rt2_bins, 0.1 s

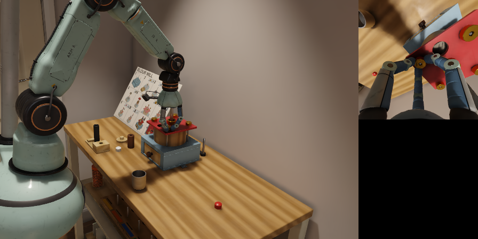R 430 9 168, 1 0 -100, 91 41 1, 18, tips 0 -15 147, 22 10 146, -11 7 146. Base. Camera -203 -941 641, 54 76 -36, 82 -57 5

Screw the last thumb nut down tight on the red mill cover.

0 128 128 128 128 127 130 213 128 126 128 130 129 128 126 129 128 128 128 128
